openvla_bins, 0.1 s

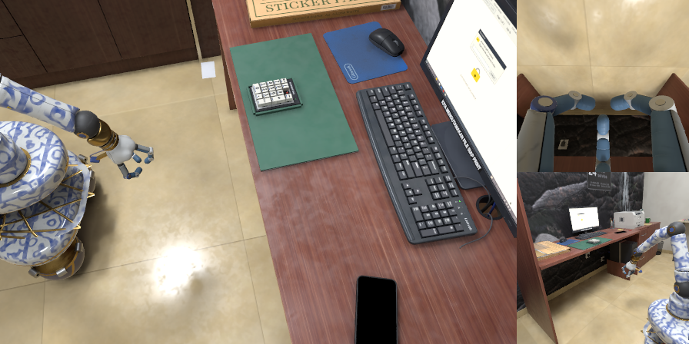R -361 -23 1381, 40 41 82, 26 -91 33, 24, tips 0 -20 133, 18 10 133, -17 10 133. Base. Camera 1672, -4 -52 -85

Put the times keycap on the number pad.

128 128 128 128 128 128 43 128 128 128 128 128 128 128 128 128 128 128 128
